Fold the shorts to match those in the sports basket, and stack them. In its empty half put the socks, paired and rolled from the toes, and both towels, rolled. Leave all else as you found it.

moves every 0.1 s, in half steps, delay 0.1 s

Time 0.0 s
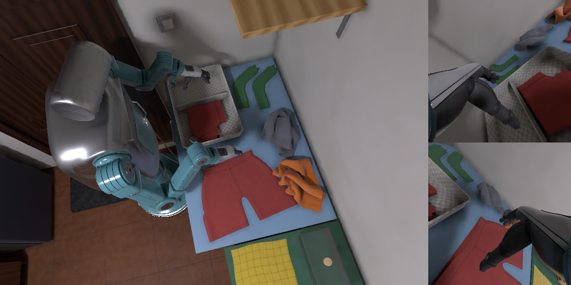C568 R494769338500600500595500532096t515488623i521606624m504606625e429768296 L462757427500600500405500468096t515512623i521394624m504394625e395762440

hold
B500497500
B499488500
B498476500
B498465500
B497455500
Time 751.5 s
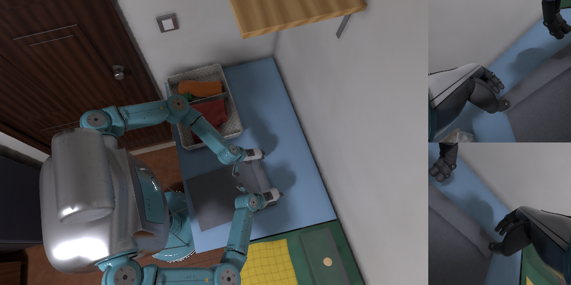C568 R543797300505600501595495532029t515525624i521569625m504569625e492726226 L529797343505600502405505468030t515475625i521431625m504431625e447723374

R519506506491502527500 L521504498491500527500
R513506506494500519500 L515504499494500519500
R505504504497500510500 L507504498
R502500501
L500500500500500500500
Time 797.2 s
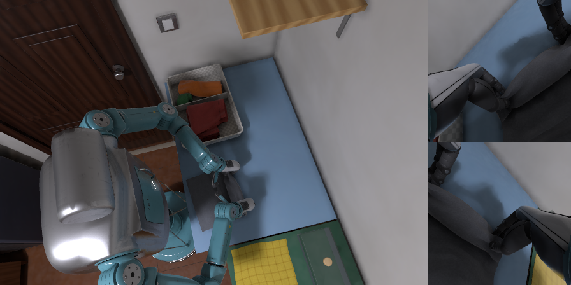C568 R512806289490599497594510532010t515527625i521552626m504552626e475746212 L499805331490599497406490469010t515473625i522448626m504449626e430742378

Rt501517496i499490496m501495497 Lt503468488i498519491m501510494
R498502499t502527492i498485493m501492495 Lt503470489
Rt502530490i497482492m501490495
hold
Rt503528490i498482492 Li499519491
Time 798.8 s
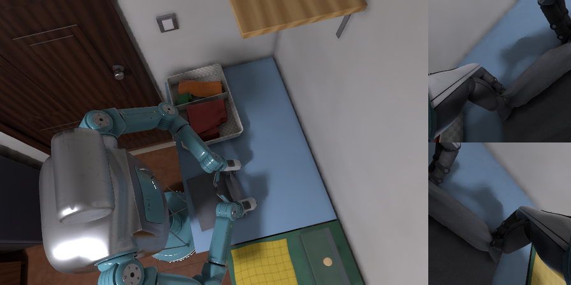C568 R516805290492600497594509532003t515530625i522547625m502548626e476745213 L501805332491600497406491469005t515469625i521449626m504449626e431741377

R531498508502500494500 L529496509500500494500i498520491
R533498508502500494500 L532498510502500494500
R534498511502500494500 L534498511502500494500m501511494
R534498511502500492500 L534498513502500492500t503470489
R532498510502500492500 L532498512502500492500
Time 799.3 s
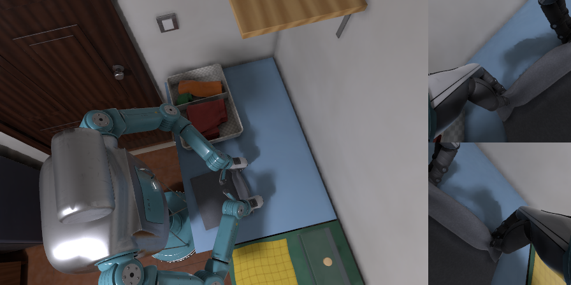C568 R524804293496600499595504532002t515530625i522547625m502548626e478744217 L510804335496600499405496468004t515469625i521450626m503450626e434740376

R529498509502500494500 L530498510502500494500
R525496508502500494500 L525498508502500494500t503469488
R520496504502500492500 L519498506502500492500
R510496503504500487500 L510496503504500487500
R502496501505500483500 L502494501506500481500e489504507
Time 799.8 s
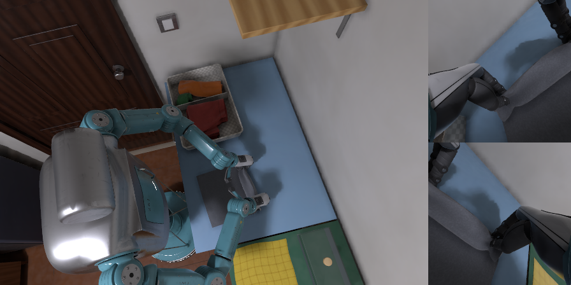C568 R531803295503600501595496532002t515531625i522547625m502548626e478744220 L517803338503600501405503468004t515469625i521450626m502450626e435740374

R495492496508500475500 L494494500508500475500
R491490495510500470500e479514474 L492492499509498471500
R489492496510500470500t503530489e476518476 L488492498510498470500
R490492497510500470500e473520481 L489492496510500468500i497520490m503511494
R489494496510500468500e468522483 L489494496510500468500
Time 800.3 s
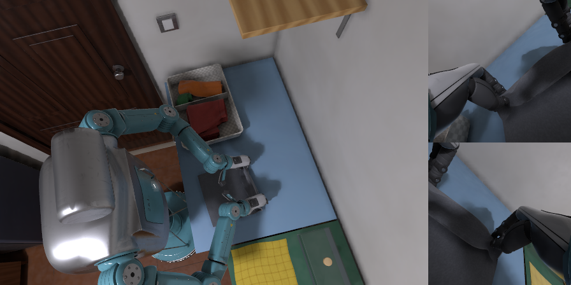C568 R531801295524597508592475531001t515532624i522548625m502548626e474747215 L517801338523597508408525469004t515469625i521450626m502450626e431743375

R489494496510502468500e467522485 L489494496510500468500
R487496496510500468500e468522490 L489494496510500468500i496521490
R487496496510500468500e469520492 L487498496510500468500
R487498494510500468500 L489498496510500468500
R487498496510500470500 L487498496512500470500
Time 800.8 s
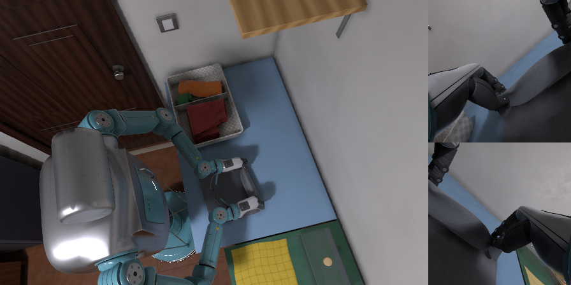C568 R528799294553583517579444526001t515533625i522548625m502549626e464753211 L514799337552583517421555473004t516467625i522448626m505449627e423749374

R490498497508500475500 L489498496508500475500
R492500498506500481500 L492498498506500481500
R496500499504500489500 L496500501504500489500
R498500499 L498500499
hold
